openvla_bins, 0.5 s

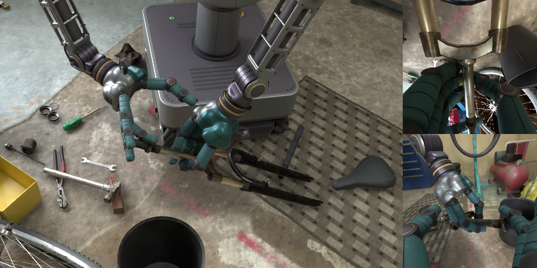R -94 -48 1305, 79 57 -22, -59 64 -49, 155, tips 0 -93 232, 37 160 210, 0 90 235, -37 161 210. L -50 87 1372, -54 67 52, 18 69 -70, 0, tips 0 11 230, 37 -8 234, 0 -12 235, -37 -3 233. Camera 1402, 7 -64 -76

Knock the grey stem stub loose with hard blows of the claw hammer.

82 113 104 129 125 130 166 128 140 128 128 130 126 128 117 128 128 128 128 128 128 128 128 128 128 0 128 128 128 128 128 128 128 128 128 128 128 128
